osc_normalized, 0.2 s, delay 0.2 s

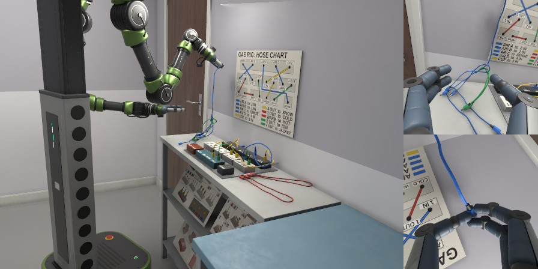R 639 -267 1284, 86 -4 -51, 25 90 35, 0, tips 0 -7 130, 12 13 132, -12 1 129. L 487 -116 1040, 89 -46 0, -46 -88 9, 70, tips 0 44 144, 12 -43 145, -12 -43 145. Base. Camera -721 -1387 1334, 72 65 -24, 68 -73 3

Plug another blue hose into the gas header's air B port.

[-0.017, -0.068, -0.095, -0.002, 0.018, 0.001, 0.99, 0.000, 0.000, 0.000, 0.000, 0.000, 0.000, 0.000, 0.000, 0.000, 0.000, 0.000, 0.000, 0.000, 0.000, 0.000, -0.11, 0.000, 0.000, 0.000, 0.000, 0.000, 0.000, 0.000, 0.000, 0.000, 0.000, 0.000, 0.000]
